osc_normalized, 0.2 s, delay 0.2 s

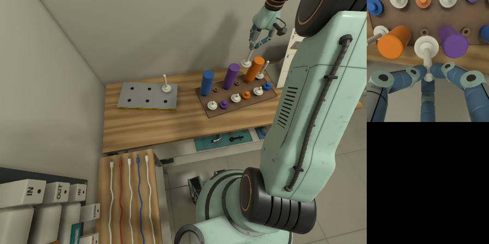R 524 -251 1070, 1 1 -100, 43 90 1, 6, tips 0 -10 145, 11 6 146, -9 5 146. Base. Head -14 64. Camera 32 194 1507, 42 -11 -90, -25 -97 0

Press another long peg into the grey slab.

[-0.028, 0.199, 0.080, -0.005, -0.009, -0.034, 0.61, 0.000, 0.000, 0.000, 0.000, 0.000, 0.000, 0.000, 0.000, 0.000, 0.000, 0.000, 0.000, 0.000, 0.000]
